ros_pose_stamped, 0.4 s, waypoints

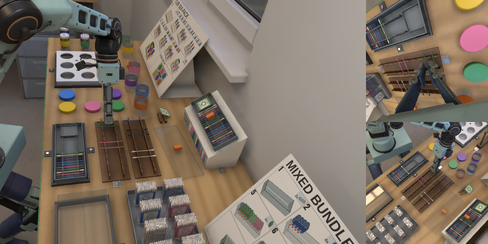R 365 187 47, 9 -32 -94, -25 91 -34, 11. Camera 480 -592 701, 13 77 -63, 98 -2 18
pose: {position: {x: 0.3652, y: 0.1874, z: 0.0474}, orientation: {x: -0.133, y: 0.976, z: -0.169, w: 0.024}}
gripper: {position: 0.0110}

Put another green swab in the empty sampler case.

pose: {position: {x: 0.3675, y: 0.1798, z: 0.0316}, orientation: {x: -0.133, y: 0.976, z: -0.169, w: 0.024}}
